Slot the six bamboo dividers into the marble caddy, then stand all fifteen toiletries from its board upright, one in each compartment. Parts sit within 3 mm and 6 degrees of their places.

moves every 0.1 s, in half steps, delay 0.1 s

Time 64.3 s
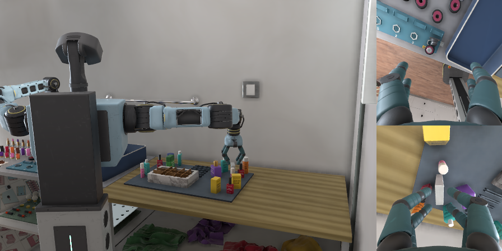C512 R552630638500599512400500503028t519478631i519522631m481522631r481478631e529561559 L330591671500600500600500500112t519566631i519434631m481434631r481566631e292547606

R499516497t500503500i500497500m500498500r500502500
Rt500505499i500492498m500492498r500507499
R497502497t500505500i500495500m500495500r500504500
Ri500495500r500504500
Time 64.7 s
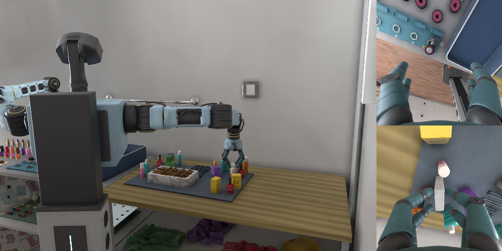C512 R552633638500599512400500503018t519483631i519517631m481517630r481482631e529561560 L330591671500600500600500500112t519566631i519434631m481434631r481566631e292547606

Rt500499501i500501501m500497501r500504501
Rt500502499i500497499m500498499r500502499
R501500498500498500500t500505498i500492497m500493497r500506498
R501498498t500509496i500487495m500488495r500511495
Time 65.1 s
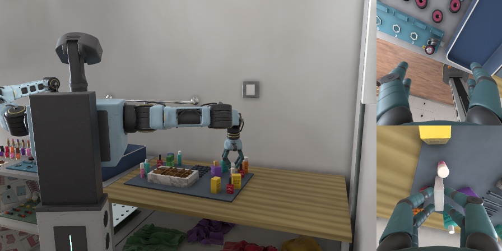C512 R551634638500599512400500503014t519485631i519515631m481515631r481484631e529561559 L330591671500600500600500500112t519566631i519434631m481434631r481566631e292547606

R499484497i500487495m500488495r500512495
R498466499
R498438499
R494418498
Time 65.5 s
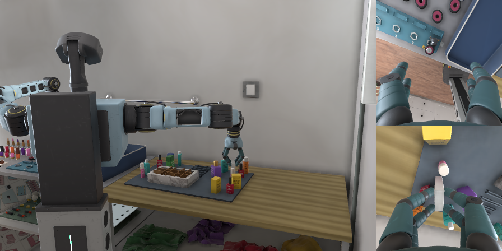C512 R552628638500599512400500502013t519486630i519514631m481514631r481485630e529561559 L330591671500600500600500500112t519566631i519434631m481434631r481566631e292547606

R484412496500496500500
R469420497500490500500
R446434497500480500500
R420448496500470500500
